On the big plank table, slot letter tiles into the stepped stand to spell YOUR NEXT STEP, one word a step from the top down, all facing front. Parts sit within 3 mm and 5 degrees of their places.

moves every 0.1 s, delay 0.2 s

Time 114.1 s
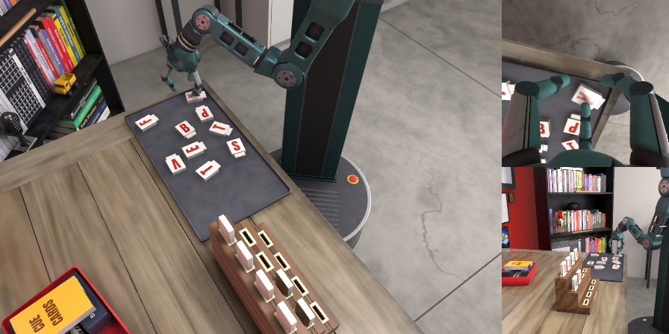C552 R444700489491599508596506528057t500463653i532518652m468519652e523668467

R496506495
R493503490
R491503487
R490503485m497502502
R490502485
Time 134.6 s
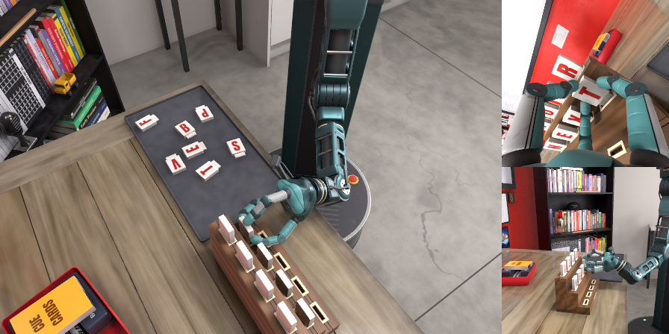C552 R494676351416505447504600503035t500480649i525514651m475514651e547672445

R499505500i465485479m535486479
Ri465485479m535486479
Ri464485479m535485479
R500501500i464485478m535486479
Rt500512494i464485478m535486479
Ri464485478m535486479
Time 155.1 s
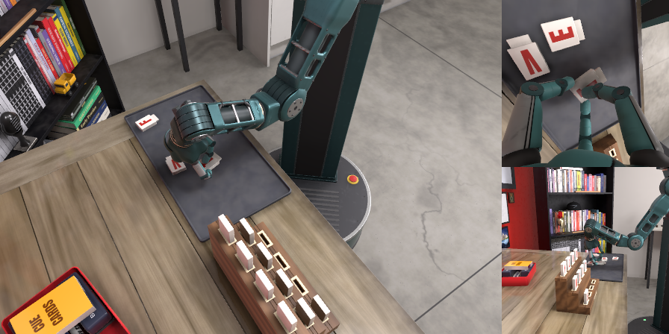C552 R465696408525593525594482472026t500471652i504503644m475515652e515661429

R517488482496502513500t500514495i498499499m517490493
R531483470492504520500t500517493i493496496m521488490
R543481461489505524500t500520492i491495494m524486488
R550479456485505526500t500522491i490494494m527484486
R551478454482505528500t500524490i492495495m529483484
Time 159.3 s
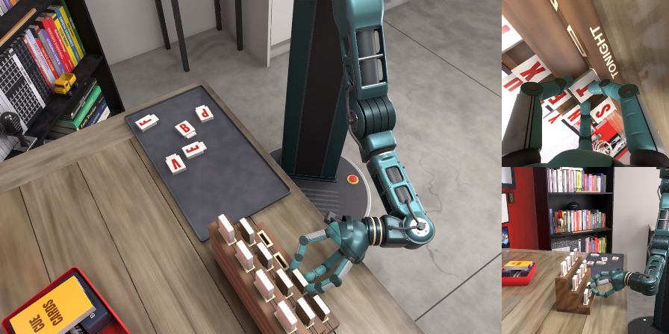C552 R524694330424542451565545439035t500469653i513507647m472516653e562655408

R500496501508500489500t500495500i514508504
R503494502505500492500i515508504m497502500
R507492504i511506503
R512489508
R514485511
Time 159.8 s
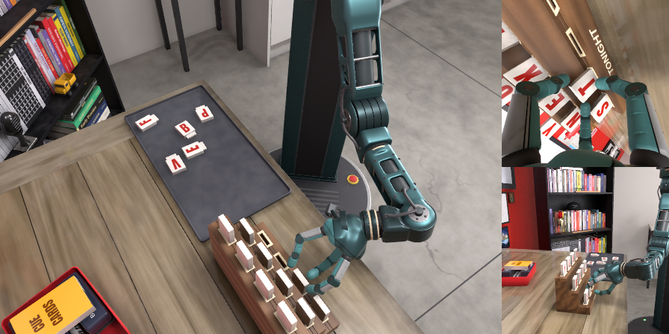C552 R524692331434562457573539444053t500463653i525515651m468519653e560657410

R505484520504500499500
R491486529509500497500t500499500i502501501m499500500
R474487540512501496500t500498500i503502501m498501500
R463487546512502495500i503502500
R457488550512503494500
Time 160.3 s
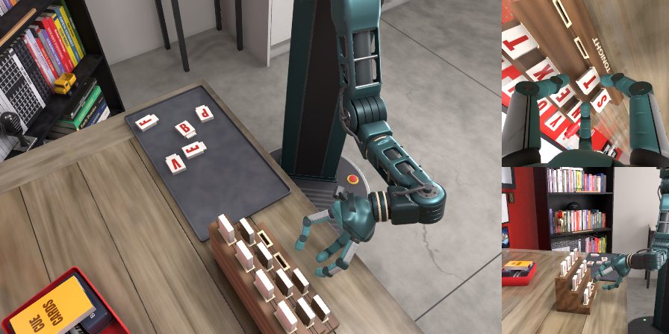C552 R527685339436566461574540447058t500462653i531518652m468519653e560661416

R456489550511504494500
R455492550510505493500
R454496549509506491500
R451503546509507487500
R449512542509508483500
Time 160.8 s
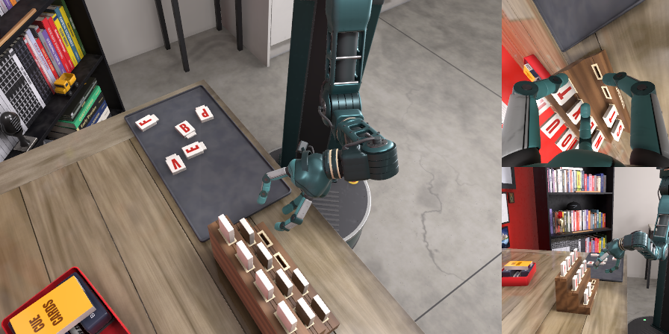C552 R507680365443579478577541451062t500461653i534520652m466520653e550668429

R448520537510507479500
R447525534511506475500
R448524536511504472500
R449520541510502471500
R452512547509500473500
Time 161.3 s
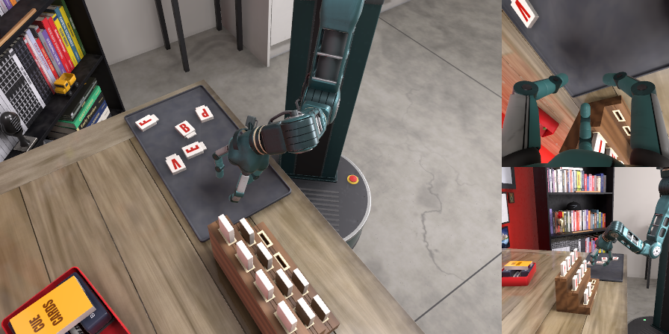C552 R483687386472596498582523448062t500461653i534520652m466520653e537668432

R456505552508500476500
R461500555507499480500
R466497555506499483500
R474499548505499488500
R481503537504499492500
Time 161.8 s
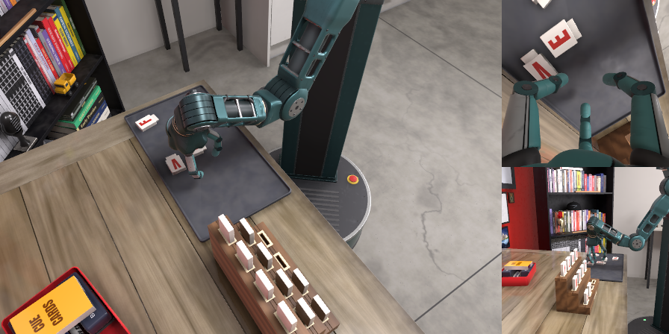C552 R461693411518598512585491448062t500461653i534520652m466520653e514661432

R490511522503499496500
R496517508
R500515501
R501508499
hold
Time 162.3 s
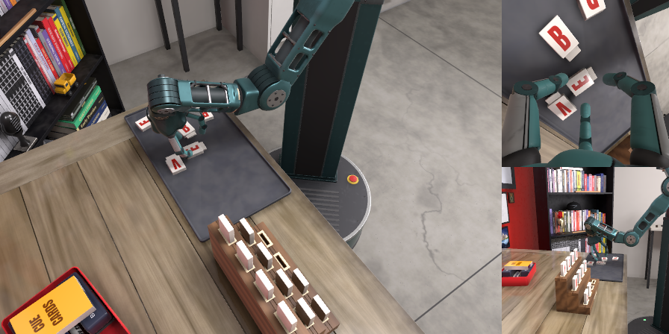C552 R453697428531593518584482448062t500461653i534520652m466520653e506658437

hold
R501502499
R501506499499500500500
R501510499
R500513500
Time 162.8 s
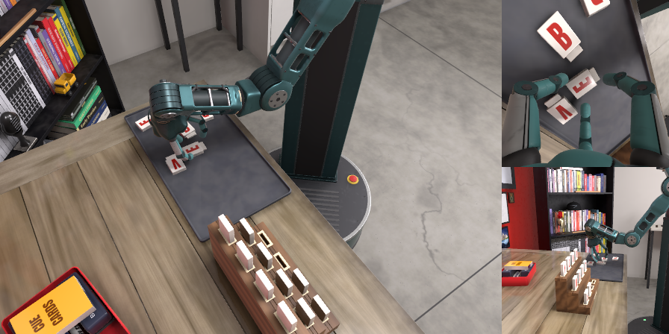C552 R453699427531593518584482448062t500461653i534520652m466520653e507659437

R500511500
R500508500
hold
Rt500499500
Rt500505500i495497500m505497500
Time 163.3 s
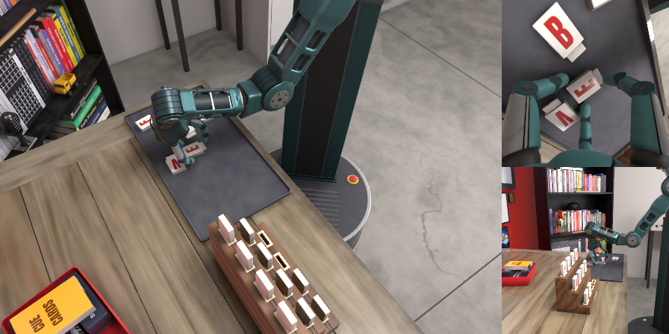C552 R453703427531594518584482448062t500461652i534520652m466520652e508660437

Rt500511500i490494500m510494500
Rt500512500i490494500m510494500
Rt500504499i494497498m506497498
Rt500513495i483490492m518490492
Rt500523489i473484484m530483483
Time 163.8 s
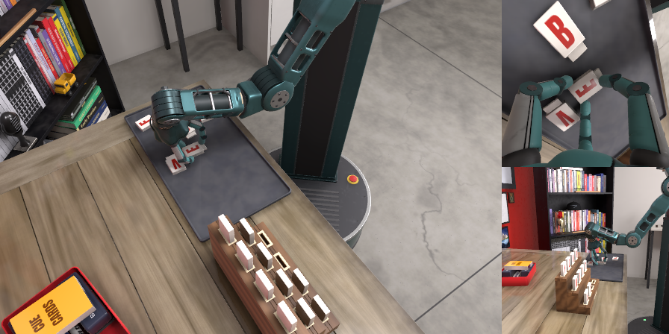C552 R453704427530594517584483448045t500470652i527516653m473516652e508660437

R501498500t500526488i472484483m532481481
R501492500t500528488i482489489m533481481
R500484500i494497498
R500477500i501501504
R500479500t500524489i505503505m530482482
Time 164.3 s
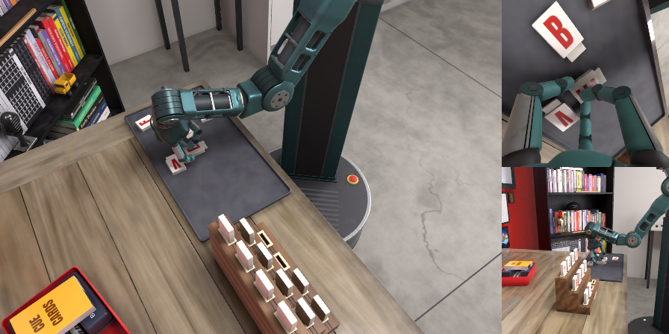C552 R453703427531594518584482448024t500471651i498499636m475514651e508660437

R500488500t500518493i510506507m524486489
Rt500511496i515508508m516491494
Rt500509497i514508508m513492495
Ri509505505
R504497494500500503500t500515495i499499499m519489492
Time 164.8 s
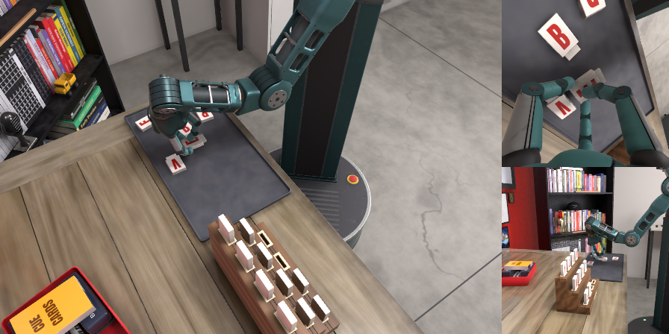C552 R453696427531594517584482449026t500472652i505503643m474515652e506659437

R512491483498500508500t500518493i492495495m523487489
R523488470497501514500t500521491i488493492m526485486
R534489460495502518500t500524489i489494492m529483483
R541491453494502521500t500526488i491495494m532482481
R542492450492502524500i495497497
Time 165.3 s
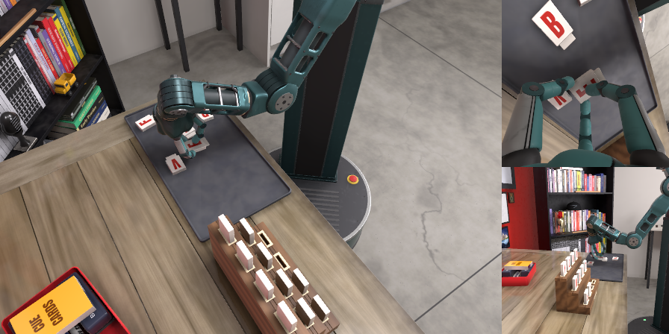C552 R457693421521597515585490448027t500471652i506504644m475515652e512661435

R542492450490501525500i499499500
R543490452488500526500t500524489i502501502m530483483
R546489454486498526500t500523490i504502503m529483484
R549489457485497525500t500522490i504502503m528484485
R551491459484497524500t500521491m527484486
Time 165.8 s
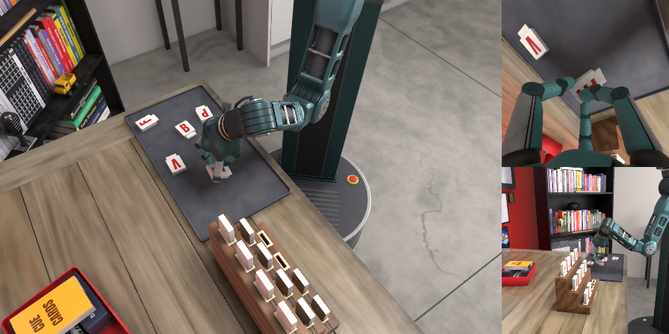C552 R479687393474596499581521445022t500472652i499500639m475515652e537669435

R551494458483497524500
R549498455483496525500m527485486
R543500451483496525500
R536500447482495524500
R530500444483493522500
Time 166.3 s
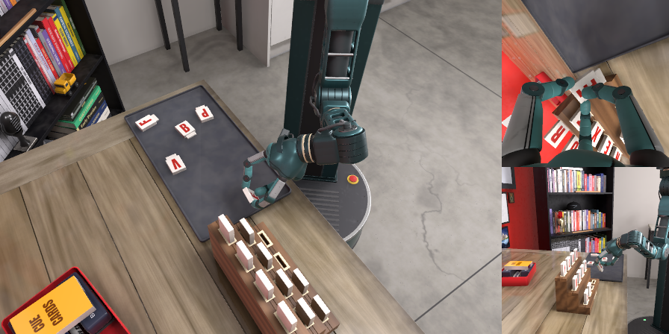C552 R500683373439575475571539442024t500472652i502501642m475515652e548670439

R523503450486493518500
R516507460489494512500
R508513474493495507500
R503518488
R500518498499499500500t500519493i503502502m524486489
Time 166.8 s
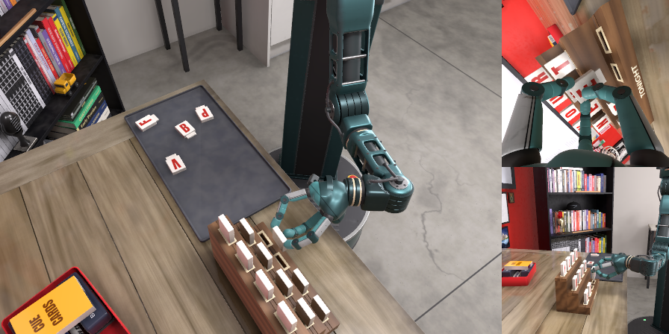C552 R514683347421539453561547437024t500472652i502501642m475515652e555667428

Rt500512496i510506506m516491494
Rt500509497i512507507m512493496
R500500500m513493495
Ri504503502
Rt500511496i500500499m515492494
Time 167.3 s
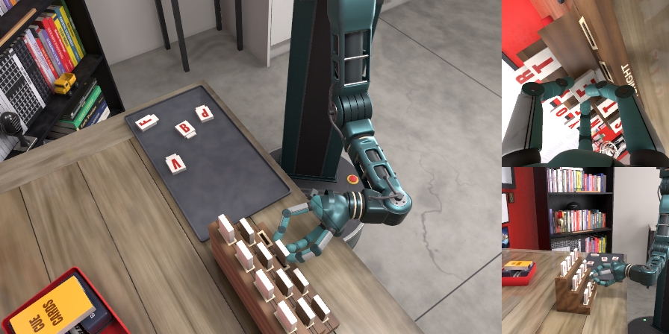C552 R515689344421536450562547437030t500471652i510506646m474515652e556666425

R499501500t500516493i493496495m521488490
R499504500500499500500t500519492i489494493m525486488
R499507500t500522490i488493492m528484485
R500508500t500524489i489494493m531482482
R500508500t500523489i495497497m530483483
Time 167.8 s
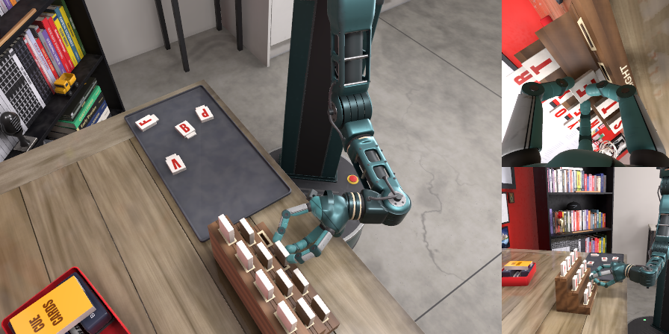C552 R514690344422536449562547437027t500472652i507504643m474515652e556666425

R500507500t500517493i506503504m523487489
R500506500t500510496i514508509m515492494
R500505500t500510497i514508509
Ri508505505
R500502500t500515495i498499499m519489492
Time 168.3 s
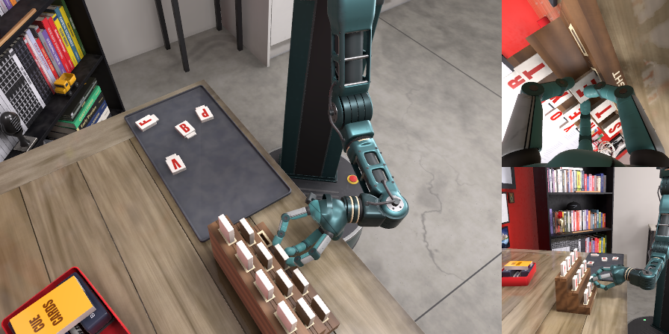C552 R514694344422536449562547437029t500471652i508505645m474515652e556666425

Rt500519493i492495495m523487489
R500501500t500521491i489493492m526485486
Rt500523490i489494493m529483484
Rt500512496i498499499m516491494
Rt500499500i507504504m500500501
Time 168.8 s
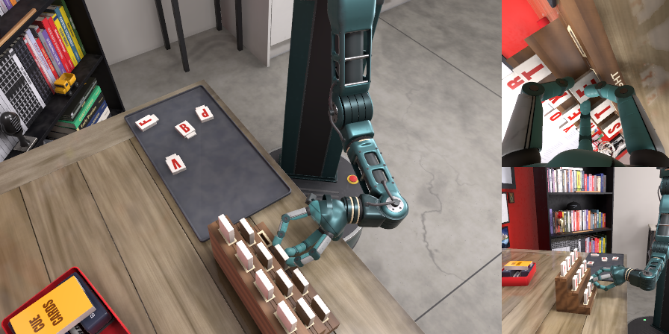C552 R515694344422536449562547437024t500471652i503502641m475515652e556665424

R500500500502500498500i509505505m499500500
R500498500504500494500t500499500i508504504m499501500
R500497500507500490500t500499500i505503502m499501499
R500496500508500488500t500498500i504502502m498501500
R500495500508500487500t500495500i507504502m496502500
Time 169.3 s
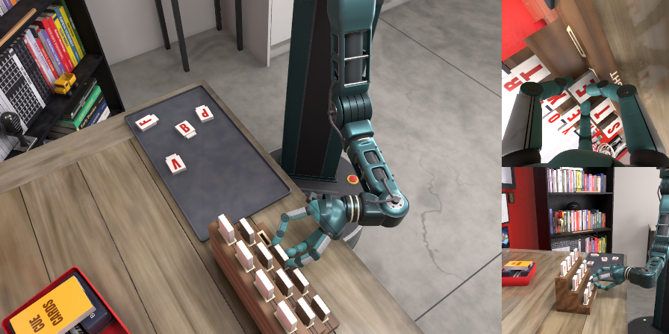C552 R515694344425544451566545440034t500469652i510506645m472516653e555666425

R501495500508500488500t500493500i515509505m495503500
R502495501506500491500t500495500i516509505m496502500
R506493504t500498500i514508504m499501500
R510490507501500499500i509505502
R515487510
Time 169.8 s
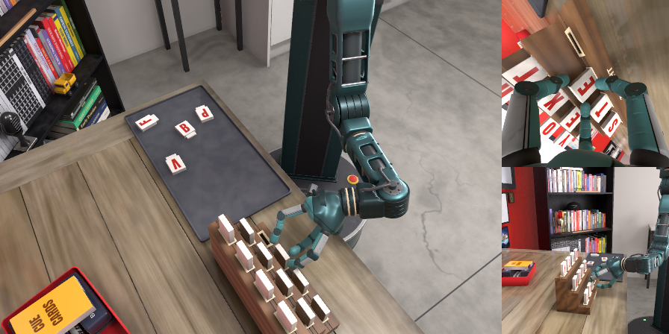C552 R516692345434562457573539444054t500462652i527515651m467519653e554666425

R507485515495503499500
R490486524485508498500
R470489533475515496500t500498500i503502501m498501500
R457490540467519494500
R452489544461522494500
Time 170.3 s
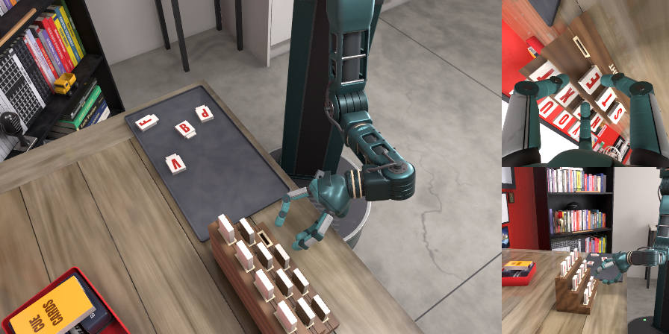C552 R514685355431556453568526431058t500462653i532518652m468519653e553669433

R453489546459524494500
R457489547459526495500
R461491547459527494500
R465493546460528494500
R469496544461530493500
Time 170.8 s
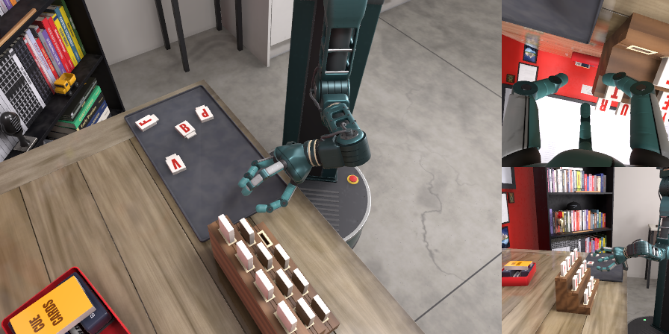C552 R492679378416529455533462413062t500460653i534520653m466520653e548672453

R473500543462531492500
R476503541463532492500
R478506540464533491500
R480508537465534491500
R482509536467535491500
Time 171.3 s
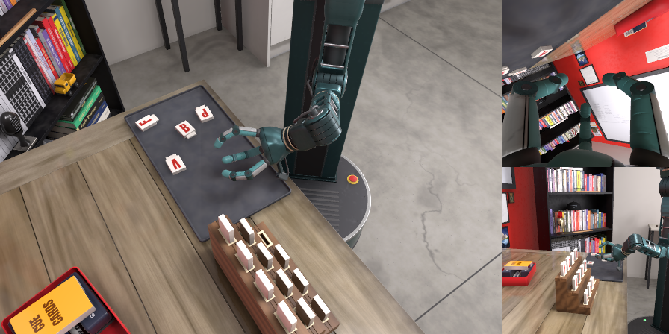C552 R479679399403521485490416447062t500460653i534520653m466520653e548673459

R483510535468536491500
R483510535469537491500
R484510535469538491500
R485508536470539492500
R485507537471539493500
